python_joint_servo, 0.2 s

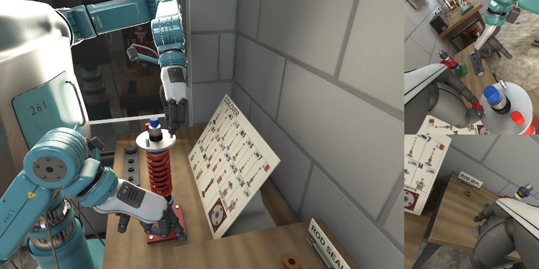R joints 16 17 -5 133 17 -101 23, 439 -220 920, 0 14 -99, 100 -4 0, 72, tips 15 -12 123, 16 105 124, 6 44 74. L joints 110 29 -102 110 90 -45 25, 437 -10 1029, -10 -6 -99, -50 87 0, 2, tips 16 -33 125, 16 -56 126, 7 -45 63. Torso joints 305. Base. Camera 573 -535 1329, -10 85 -51, 99 12 0
right.servo_j([0.283, 0.288, -0.086, 2.326, 0.297, -1.767, 0.400])
right.gripper.move(0.072)
right.move_thumb(0.015, -0.012, 0.123)
right.move_index(0.016, 0.105, 0.124)
right.move_middle(0.006, 0.044, 0.074)
left.servo_j([1.921, 0.513, -1.775, 1.921, 1.569, -0.778, 0.442])
left.gripper.move(0.002)
left.move_thumb(0.016, -0.033, 0.125)
left.move_index(0.016, -0.056, 0.126)
left.move_middle(0.007, -0.045, 0.063)
torso.move(0.305)
base.move(0.000, 0.000, 0.000)

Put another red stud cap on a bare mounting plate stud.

right.move_index(0.016, 0.106, 0.124)
left.servo_j([1.911, 0.516, -1.780, 1.924, 1.556, -0.771, 0.444])
left.gripper.move(0.000)
left.move_thumb(0.016, -0.048, 0.120)
left.move_index(0.019, -0.042, 0.121)
left.move_middle(0.007, -0.045, 0.062)
